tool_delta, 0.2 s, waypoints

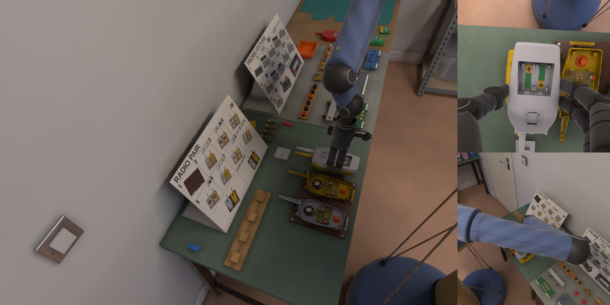R 271 900 646, 0 100 0, -43 0 -90, 75, tips 0 -49 176, 15 47 178, -15 50 178. Base. Camera 979, -12 78 62, 99 15 0

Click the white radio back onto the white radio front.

R501566498500500499485t500529494i500477496m500475496
